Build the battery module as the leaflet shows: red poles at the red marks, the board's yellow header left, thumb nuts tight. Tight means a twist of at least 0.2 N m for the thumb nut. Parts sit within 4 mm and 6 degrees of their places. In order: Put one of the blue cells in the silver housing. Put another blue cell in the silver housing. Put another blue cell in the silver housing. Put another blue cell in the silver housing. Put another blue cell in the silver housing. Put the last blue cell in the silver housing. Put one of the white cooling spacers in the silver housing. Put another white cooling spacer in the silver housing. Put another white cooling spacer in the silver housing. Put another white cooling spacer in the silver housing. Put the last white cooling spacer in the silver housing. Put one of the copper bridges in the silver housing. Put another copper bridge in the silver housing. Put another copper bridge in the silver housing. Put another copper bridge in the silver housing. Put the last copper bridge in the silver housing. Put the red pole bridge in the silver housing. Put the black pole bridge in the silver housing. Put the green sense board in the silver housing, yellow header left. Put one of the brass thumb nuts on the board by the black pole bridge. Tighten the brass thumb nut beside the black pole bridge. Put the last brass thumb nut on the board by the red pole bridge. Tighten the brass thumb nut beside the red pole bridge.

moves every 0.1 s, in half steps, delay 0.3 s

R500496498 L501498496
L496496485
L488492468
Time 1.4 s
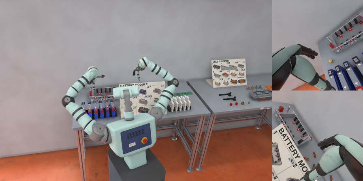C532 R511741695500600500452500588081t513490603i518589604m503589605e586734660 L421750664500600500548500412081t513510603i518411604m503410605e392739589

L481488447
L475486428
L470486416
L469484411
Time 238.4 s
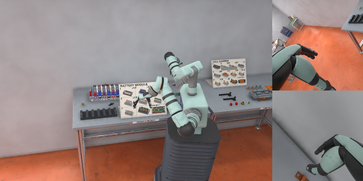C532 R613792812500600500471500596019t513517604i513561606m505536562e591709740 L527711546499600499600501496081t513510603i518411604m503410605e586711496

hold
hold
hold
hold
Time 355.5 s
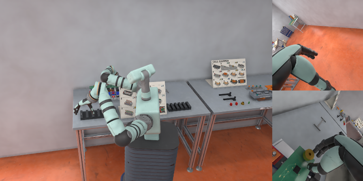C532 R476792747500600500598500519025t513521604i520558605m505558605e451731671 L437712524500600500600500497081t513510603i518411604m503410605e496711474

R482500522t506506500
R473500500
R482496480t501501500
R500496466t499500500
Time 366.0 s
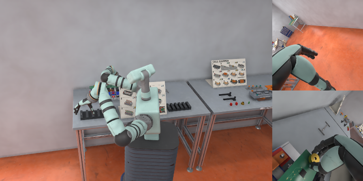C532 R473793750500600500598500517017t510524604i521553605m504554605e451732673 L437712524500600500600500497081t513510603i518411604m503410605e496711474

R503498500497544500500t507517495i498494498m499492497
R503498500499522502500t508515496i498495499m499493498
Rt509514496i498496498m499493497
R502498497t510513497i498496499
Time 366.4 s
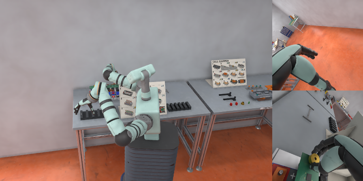C532 R474793750500600500597500477018t508524604i521553605m506555605e455730683 L437712524500600500600500497081t513510603i518411604m503410605e496711474

Rt510514496
Rt505507499i499497500m500496499
R503498500500500500500t499500500i500499500m500500501
R502500501500482500500t498499500i501500500m500501501
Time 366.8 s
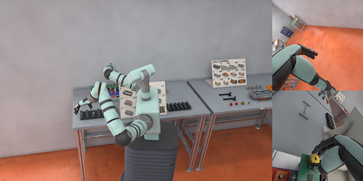C532 R474793750500600500597500475019t509523604i520554605m505555605e455730684 L437712524500600500600500497081t513510603i518411604m503410605e496711474

R502500501500450500500t499499500m500502500
R503498500500430500500t500498500i500501500m500503500e478512441
R501496498500424500500t500498500i500502500m500504500
R501496498500422500500t502496500i500505500m500504500
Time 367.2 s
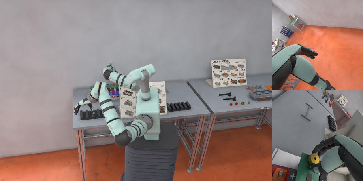C532 R474793750500600500600500493022t508521604i521555605m505556606e453732679 L437712524500600499600500497081t513510603i518411604m503410605e496711474

R503496500500422500500t503497500i500505500e492490445
R504496501503440500500
R503498500503472500500t503500500i499502500
hold
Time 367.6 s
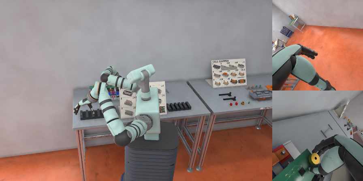C532 R474793750500600499587501550029t510518604i521559605m505560606e450731666 L437712524500600500600500497081t513510603i518411604m503410605e496711474

R502498501
hold
Rt500505500i500494500m500494500
hold
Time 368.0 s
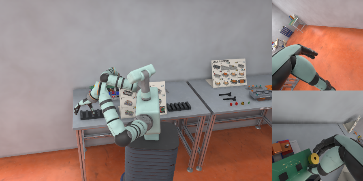C532 R474793750500600500580500560030t512518604i520561606m505561606e450731664 L437712524500600500600500497081t513510603i518411604m503410605e496711474

Rt500505500i500494500m500494500
Rt500502500i500495499m500495499
Rt501508498m500496498
Rt502520494i499491497m500491496
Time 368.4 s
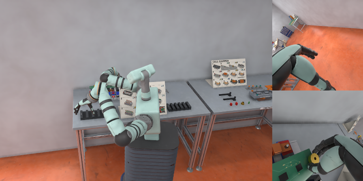C532 R474793750500600500580500560022t513521605i520555606m505555606e450731664 L437712524500600500600500497081t513510603i518411604m503410605e496711474

Rt503531487i498486495m499486493
hold
R499498502499514502500t503530487i497484494m499485493
R494498505499538502500
R494498505500552500500e504512539
R497500505500558500500t507527489i498486495e508504545
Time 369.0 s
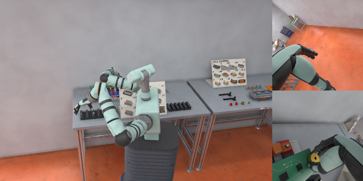C532 R473793750500600500581500559017t512524604i521554605m504554605e450731665 L437712524500600500600500497081t513510603i518411604m503410605e496711474

R498500503500560500500t509525490i498487496
R498498503500558500500t512523491i498490496m500485494
R500498503499558502500t514521493i498491497m500486495
R500498503499560502500t515519494i498492497m500486495
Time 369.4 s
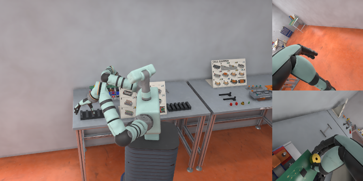C532 R473793751500600500597500523016t505525603i520551605m504556605e451733674 L437712524500600500600500497081t513510603i518411604m503410605e496711474

R500500500499546502500t511517495i498494498m500486495e520486548
R500498497499522502500t504514495
Rt498506498m499484494
Rt495506498i500496499m499486496
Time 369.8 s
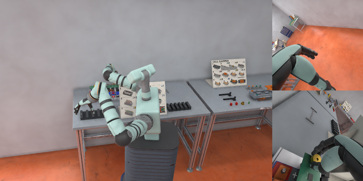C532 R473793752501600500598499480011t516529603i520549604m506558606e455731685 L437712525500600500600500497081t513510603i518411604m503410605e495711474

Rm499487496
R494498491t495504499i500498500m499489496
R498498486502498501500t494495501i500505501m499495497
R499496484502480501500t493486503i501511502m499502499
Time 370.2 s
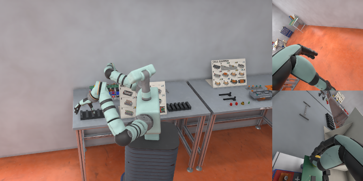C532 R474793752500600499597499474004t519535601i519547603m506556606e456731686 L437712525500600499600500497081t513510603i518411604m503410605e495711474

R498496486499450502500t493484503i501513502m499505500
R496496488499430502500t491483503i500512501m499506500e477510435
R501496491502422501500t491487501i500506500m499504500e481504433
R504496498502420501500t497495500m500501500e486500436
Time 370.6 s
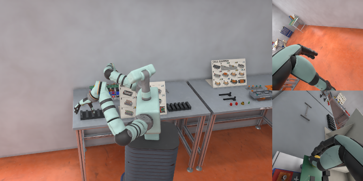C532 R474793752500600500599500485013t520530603i520553605m506557605e453732680 L437712525500600499600500497081t513510603i518411604m503410605e495711474

R506498502501420498500t500500499
R503498502501440498500t502503500
R502496501501472498500
hold
